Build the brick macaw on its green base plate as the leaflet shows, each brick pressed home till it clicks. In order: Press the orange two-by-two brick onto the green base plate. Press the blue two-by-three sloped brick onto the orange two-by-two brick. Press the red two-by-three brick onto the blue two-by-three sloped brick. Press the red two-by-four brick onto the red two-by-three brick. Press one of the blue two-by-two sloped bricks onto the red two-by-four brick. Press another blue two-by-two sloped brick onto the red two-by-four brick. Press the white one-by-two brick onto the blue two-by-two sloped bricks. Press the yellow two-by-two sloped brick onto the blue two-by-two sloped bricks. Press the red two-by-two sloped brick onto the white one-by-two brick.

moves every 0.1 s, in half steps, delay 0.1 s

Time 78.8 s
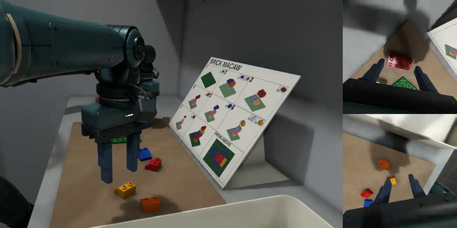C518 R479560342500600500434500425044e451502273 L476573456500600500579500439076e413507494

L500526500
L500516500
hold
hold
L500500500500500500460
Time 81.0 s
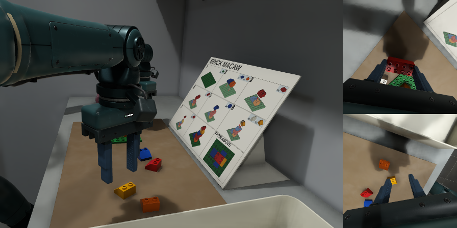C518 R479560342500600500434500425044e451501273 L474569449501600500571500429062e414505494

L463470413500552503500
L468478424498550501500
L478496447500536500500
L489506468500522500500
L495512486498510501500
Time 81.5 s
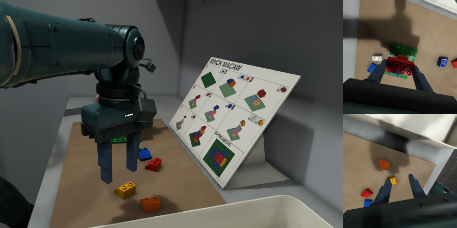C518 R479560342500600500434500425044e451502273 L466561429500600500537500407062e420501487

R500500500 L498512497500504500500
L500508500
L500504500500500500500
hold
L501500502
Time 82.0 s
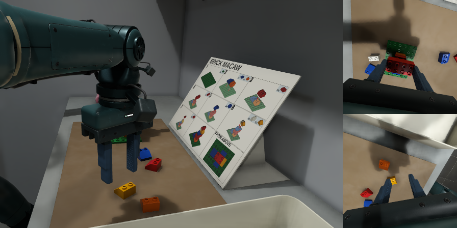C518 R479560342500600500434500425044e451502273 L465563426500600500531500405062e421503487

hold
L498506501
L497512500
L500512503
L504510502
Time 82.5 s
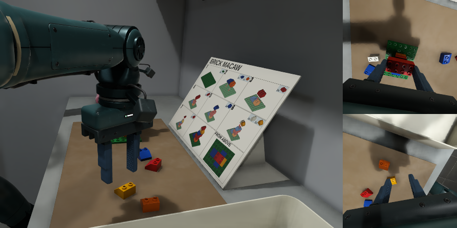C518 R479560342500600500434500425044e451502272 L465565426500600500531500405062e421503487

L502506499
L499504496
L497504500
L494504505
L495508506
